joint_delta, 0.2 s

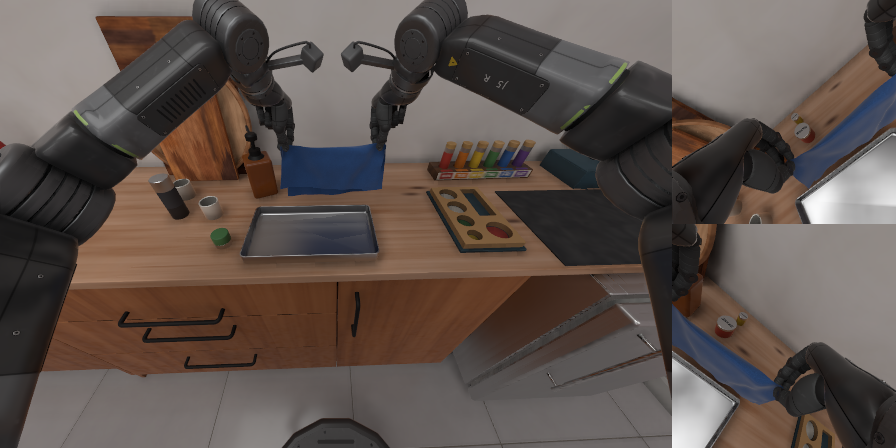R joints 120 23 -91 70 -97 76 -138, 645 -97 201, 0 -1 -100, 99 12 0, 0, tips 17 38 123, 22 52 124, 7 48 126, -10 43 56, -22 42 51. L joints 108 23 -69 73 65 -90 41, 637 116 200, 0 1 -100, -100 7 0, 0, tips 19 -40 122, 23 -53 124, 5 -42 123, -10 -43 56, -22 -42 51. Torso joints 206. Base. Head 0 36. Camera 148 3 414, 73 0 -68, 0 -100 0

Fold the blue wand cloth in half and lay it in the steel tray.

R500502500501500500500500t502525489i498489495m497485491r499500500l501499500 L501499500500500499501500t499482492i498510496m499508494r500501500l501500500 B500530500 E501500
